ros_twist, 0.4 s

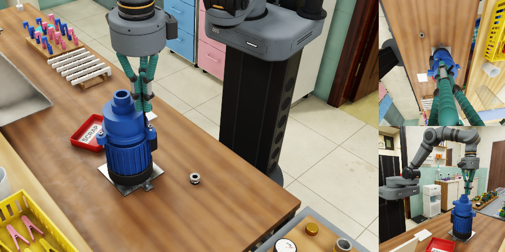R 611 139 238, 0 0 -100, 84 55 0, 4. Base. Camera 1048 639 732, -58 -50 -64, -66 75 1

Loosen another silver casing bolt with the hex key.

twist: {linear: {x: 0.059, y: 0.006, z: 0.001}, angular: {x: 0.03, y: 0.00, z: -2.22}}
gripper: {position: 0.000}
cmd_vel: {linear: {x: 0.000, y: 0.000}, angular: {z: 0.000}}
